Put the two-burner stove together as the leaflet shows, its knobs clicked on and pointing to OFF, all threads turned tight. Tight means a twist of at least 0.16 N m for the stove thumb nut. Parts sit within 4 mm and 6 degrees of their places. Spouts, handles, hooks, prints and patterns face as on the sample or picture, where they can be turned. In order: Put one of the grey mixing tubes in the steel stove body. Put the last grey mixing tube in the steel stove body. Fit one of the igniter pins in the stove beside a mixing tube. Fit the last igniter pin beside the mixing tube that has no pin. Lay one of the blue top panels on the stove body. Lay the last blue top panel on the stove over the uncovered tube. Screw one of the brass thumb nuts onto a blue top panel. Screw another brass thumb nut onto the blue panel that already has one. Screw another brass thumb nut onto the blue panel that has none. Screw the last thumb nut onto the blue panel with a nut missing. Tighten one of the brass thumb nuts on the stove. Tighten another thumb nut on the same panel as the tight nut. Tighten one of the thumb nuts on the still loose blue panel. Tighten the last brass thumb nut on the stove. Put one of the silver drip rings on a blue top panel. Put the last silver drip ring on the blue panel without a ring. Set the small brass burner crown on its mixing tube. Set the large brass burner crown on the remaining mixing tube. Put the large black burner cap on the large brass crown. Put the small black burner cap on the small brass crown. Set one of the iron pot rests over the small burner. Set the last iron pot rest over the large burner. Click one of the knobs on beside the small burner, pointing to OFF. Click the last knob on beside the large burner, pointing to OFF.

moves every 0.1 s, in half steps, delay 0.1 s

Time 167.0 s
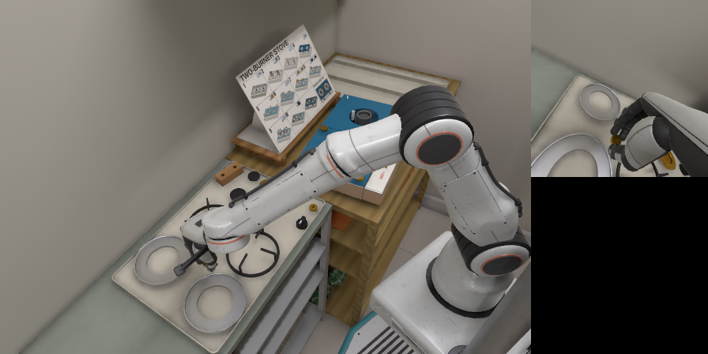C544 R445712395499600500438499579016t521547676i534584679m509584677r485561580l469560572e555591370

R598488580500498498500
R598488580502496498500
R598488580502496498500
R598488580
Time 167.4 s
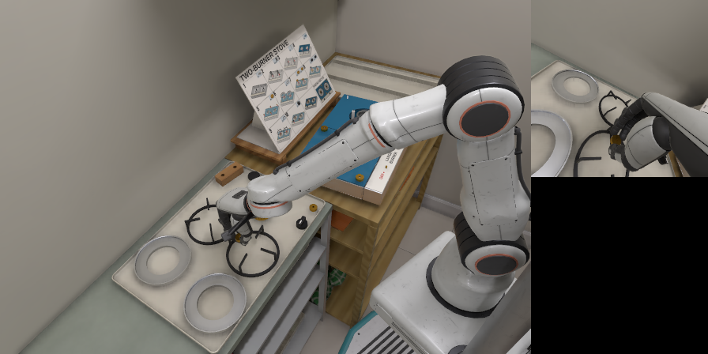C544 R467709413499600500436499577016t521547676i534584679m509584677r485561580l469560572e572583375

R598488580500498498500
R598488580500496498500
R598488580502496500500
R595488578502498500500
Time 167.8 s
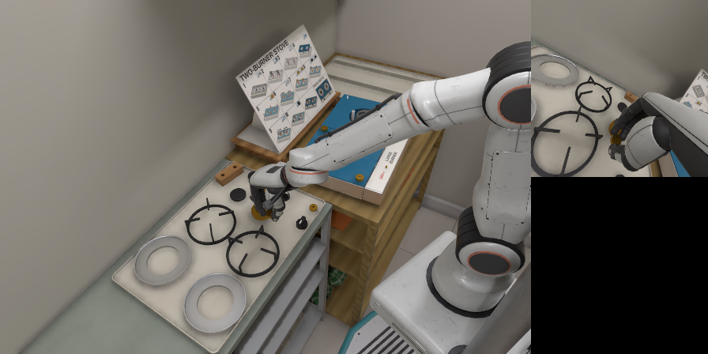C544 R488707431500600500434500575016t521547676i534584679m509584677r485561580l469560572e587579376

R583490567502498498500
R568490558
R562492552502498498500
R557492546
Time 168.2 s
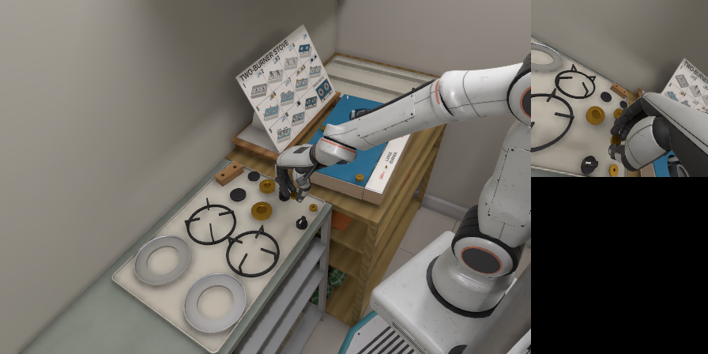C544 R505705445499600500432499574016t521547676i534584679m509584677r485561580l469560572e596578374

R553492543500498498500
R551490541
R551492541502498498500
R553494543502498500500
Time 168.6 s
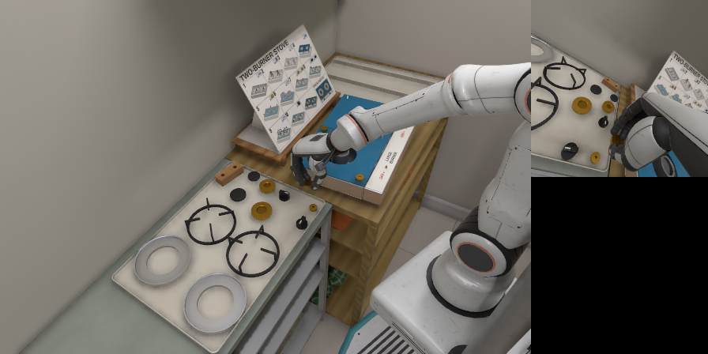C544 R515704453500600500432500573016t521547676i534584679m509584677r485561580l469560572e599578372

R555494544500498500500
R555494546500496498500
R560494550
R576494561502498498500
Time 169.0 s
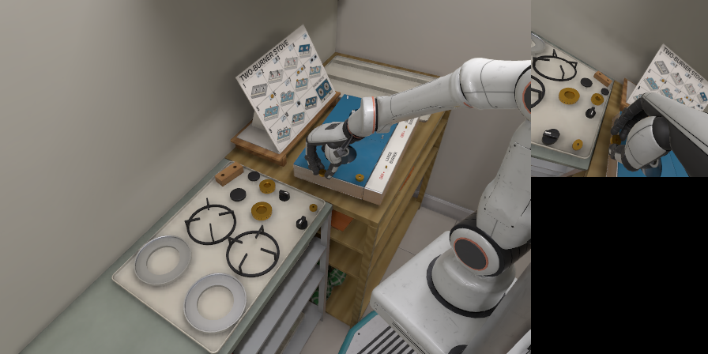C544 R528702464500600500430500572016t521547676i534584679m509584677r485561580l469560572e599578372

R591492572502496500500
R595490578
R596490580500496498500
R598490580
